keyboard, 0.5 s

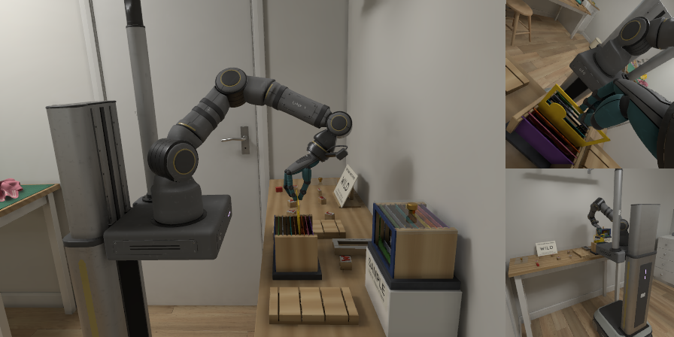R 103 298 867, -6 100 -4, -100 -6 -1, 0, tips 13 31 104, 20 45 105, 5 44 105. Base. Camera 1296, -1 24 97, 100 5 0

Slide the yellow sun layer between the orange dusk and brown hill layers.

> f57 j1 x1
